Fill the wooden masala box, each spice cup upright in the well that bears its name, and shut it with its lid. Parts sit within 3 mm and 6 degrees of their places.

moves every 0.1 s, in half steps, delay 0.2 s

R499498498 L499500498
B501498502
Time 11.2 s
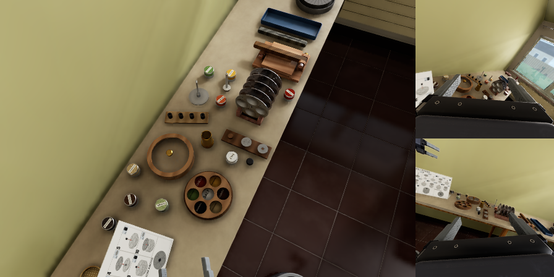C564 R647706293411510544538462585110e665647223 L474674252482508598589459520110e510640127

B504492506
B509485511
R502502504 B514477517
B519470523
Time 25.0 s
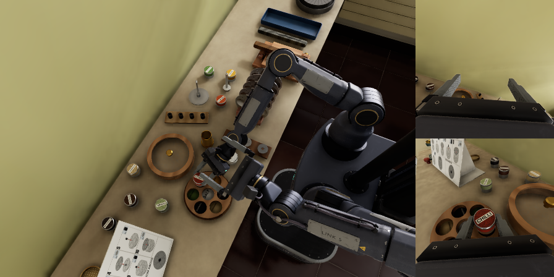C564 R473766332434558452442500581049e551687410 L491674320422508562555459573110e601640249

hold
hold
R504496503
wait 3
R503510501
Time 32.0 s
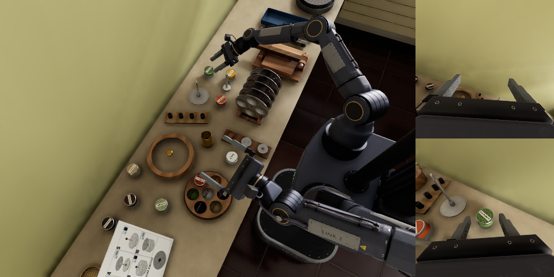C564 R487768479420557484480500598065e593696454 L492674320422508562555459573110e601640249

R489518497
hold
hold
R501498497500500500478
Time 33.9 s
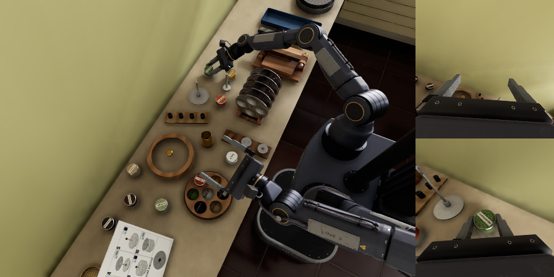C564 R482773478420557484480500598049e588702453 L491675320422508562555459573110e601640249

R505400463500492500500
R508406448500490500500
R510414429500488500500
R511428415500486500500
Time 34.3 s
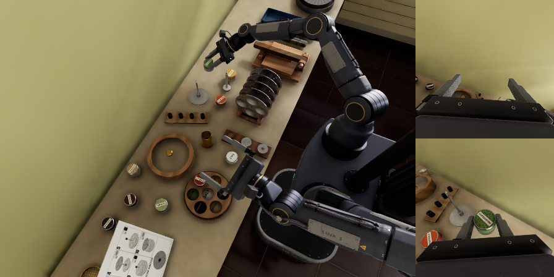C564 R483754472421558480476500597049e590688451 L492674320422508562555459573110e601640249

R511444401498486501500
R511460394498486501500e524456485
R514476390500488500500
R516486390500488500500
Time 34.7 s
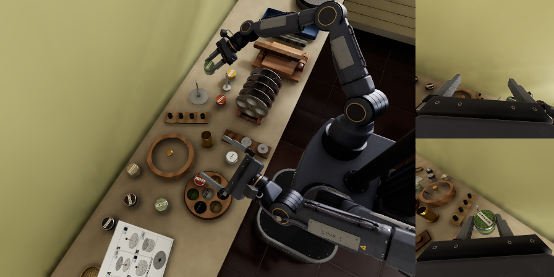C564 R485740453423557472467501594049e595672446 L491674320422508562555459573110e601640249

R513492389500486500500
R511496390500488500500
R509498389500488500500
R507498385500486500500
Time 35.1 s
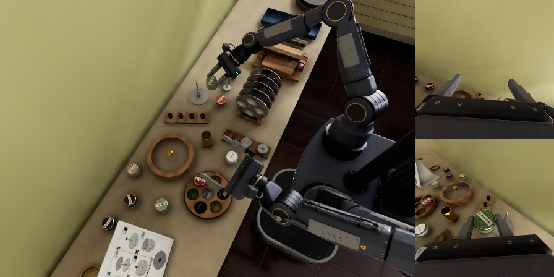C564 R487738427426558465457500590049e598664442 L491674320422508562555459573110e601640249

R500498386498488501500
R498498386498488501500
R495498389500488500500
R491496389500488500500
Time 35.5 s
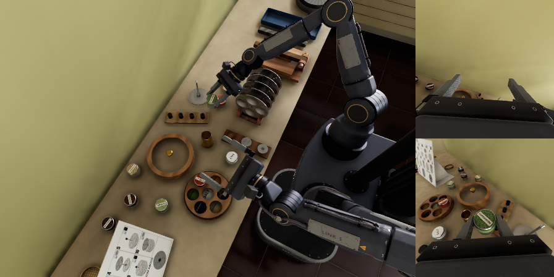C564 R487738405429557459450501587049e595662440 L491674320422508562555459573110e601640249

R486498389500488500500
R484498390500488500500
R480498390500488500500
R476496391500488500500
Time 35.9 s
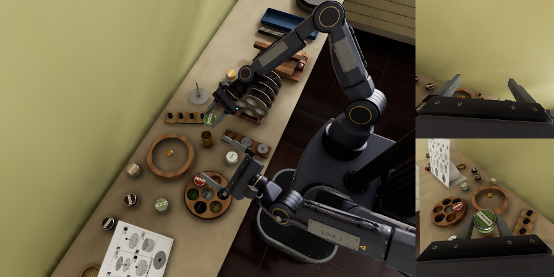C564 R485738381433557453442500582049e586661433 L491675320422508562554459573110e601640249

R473498394501488502500
R473498394499488503500
R470502398498488501500
R470506402500488500500
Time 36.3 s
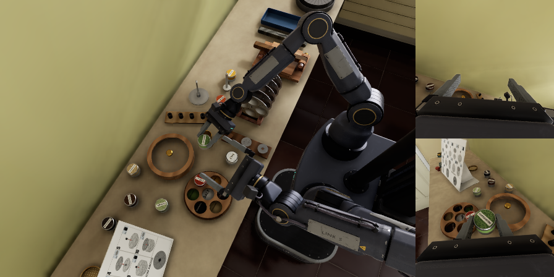C564 R478738355438557446434500575049e571662419 L491675320422508562554459573110e601640249

R473512403500488500500
R475518411500490500500
R477528419500490500500e453538450
R478538425501490502500
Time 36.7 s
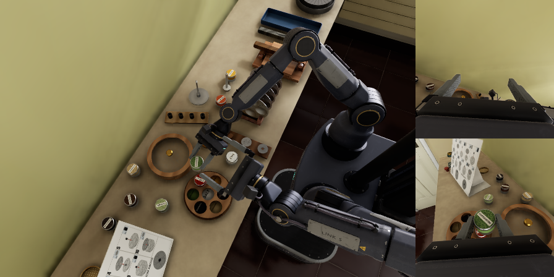C564 R471741335443558441428501569049e560665405 L491675320422508562554459573110e601640249

R483548443499492503500
R490556456498492501500
R495558473498494501500
R498552488500496500500
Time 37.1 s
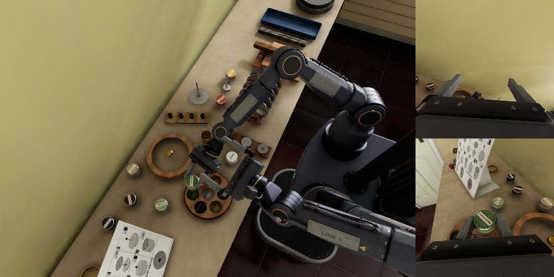C564 R467750322447557438424500565049e553673399 L491675320422508562554459573110e601640249

R499536494
R498518492
R497508495
R499504498
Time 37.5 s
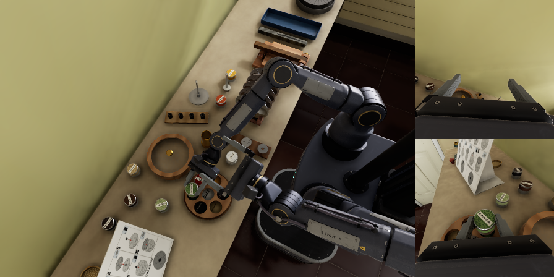C564 R466760319449557436422501563049e548683397 L491675320422508562554459573110e601640249

R502500499
hold
R503498501
hold
hold
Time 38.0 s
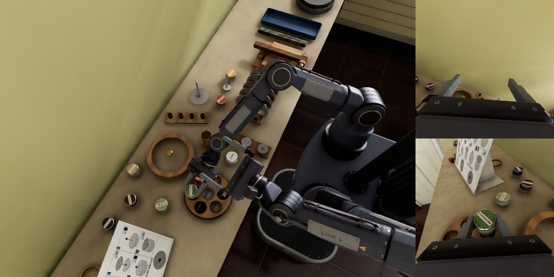C564 R465761318449557436422501563049e547685396 L491675320422508562555459573110e601640249

hold
hold
R504498503
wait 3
R502514504
R502530504
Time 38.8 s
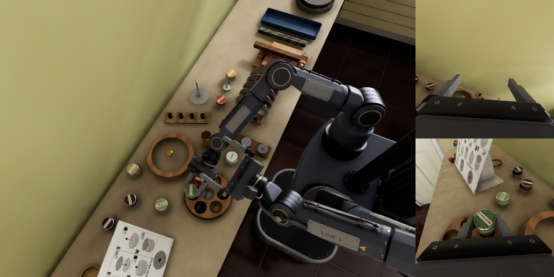C564 R466762318449557436422501563049e547685397 L491675320422508562555459573110e601640249

R502536504
R503528501
R504524500
R503520501
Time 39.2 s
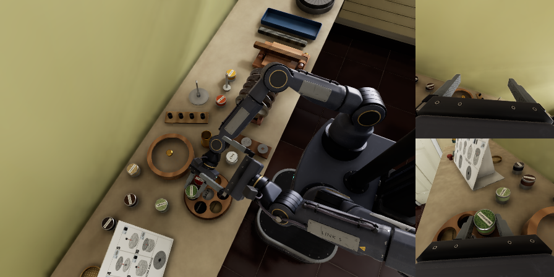C564 R465768319449557436422501563049e546690398 L491675320422508562554459573110e601640249

R503520501
R503518501
R503510501
hold
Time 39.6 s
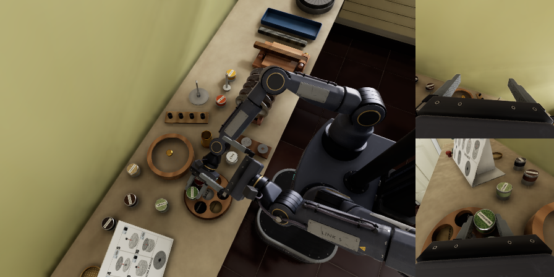C564 R466773318449557436422501563049e545694398 L491675320422508562555459573110e601640249

hold
R503500501500500500516
hold
hold
hold
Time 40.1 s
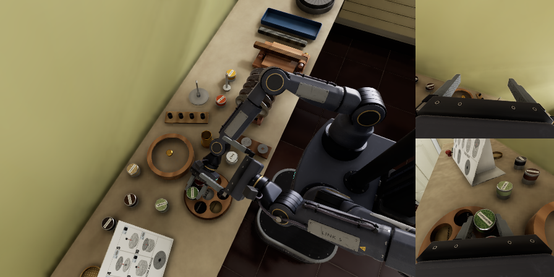C564 R466773318449557436422500563049e545696399 L491675320422508562555459573110e601640249

hold
hold
R505486504 L497506506498500501500
R510468510 L483520516495502498500
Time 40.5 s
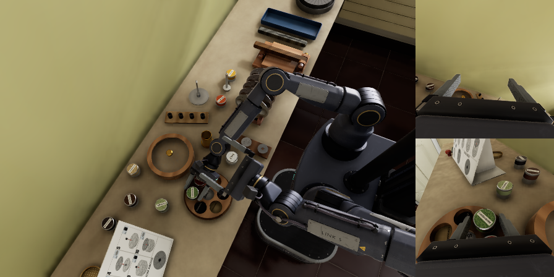C564 R466774318449557436422501563065e545696399 L491675320422508562555459573110e601640249

R512452527500504500500 L467540527492504498494
R513444550500510500500 L452556537487506498500
R514448577500514500500 L441568543485508497490
R516460598498518501500 L436572546485508497500
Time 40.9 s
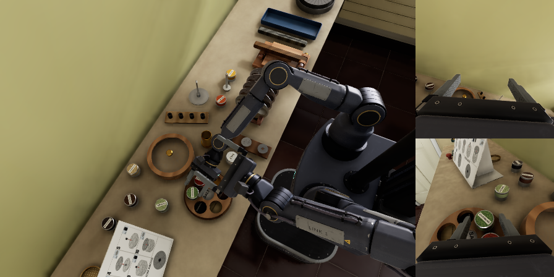C564 R467766322447557437424500565065e547690401 L486681324424512564556462574110e593636253

R516470607498522501503 L435574544485508497495
R516472610499522503500 L434576542484508495500
R516472610499522503500 L432576539482506496496
R515472612498522501500 L429578536482506496500
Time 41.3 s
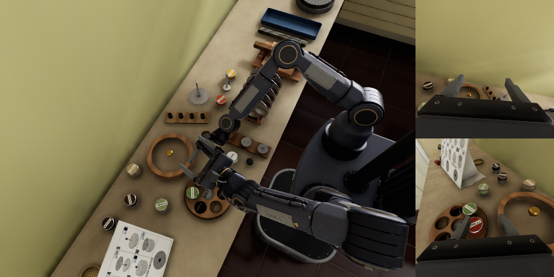C564 R470758344438557445434500575065e555682415 L471697334429522566559469574095e566632262

R516474610500522500500 L429576533482506496495
R516474611500522500500 L428576527482506496500
R516474611499522503500 L427576525482506496496
R516474614499522503500 L423580521482506496500
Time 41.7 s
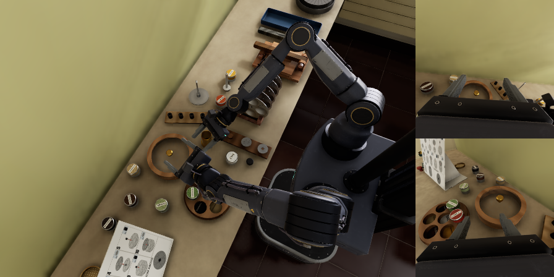C564 R473753368429556456448500585068e567677429 L455714342433533566562477575086e542637272

R515476608500520500503 L423576514482506496495
R514476602500520500500 L421576506482504496500
R513482584501518502500 L420574500483504498496
R511488560499512503500 L419572493485504497500
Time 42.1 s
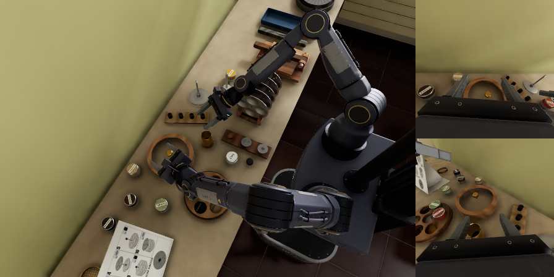C564 R477747392423555468462500592068e580673438 L438732346437544564566485574077e524648279

R507490535500506500500 L420572486485502497496
R503494514500502500500 L424570484483502498500
L430564488483502498497
L435562489485502497500
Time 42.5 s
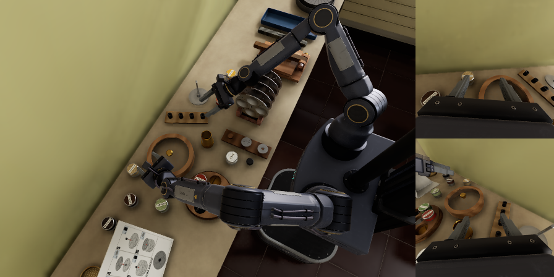C564 R478745404420555474469500595071e587671441 L420749345440553560568492573069e509663283

L448558492487502498500
L462548493490502498500
L478534496494500501500
L489518501
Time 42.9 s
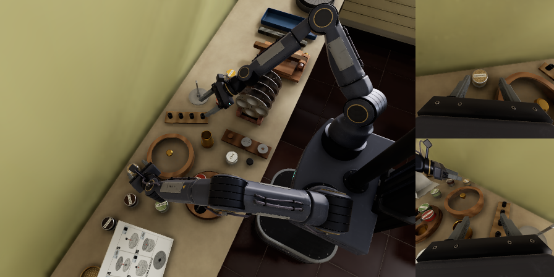C564 R478745404420554474469500595071e587671441 L407763343443561556569499572066e502677294

L495508503
L499502503500500500500
hold
hold
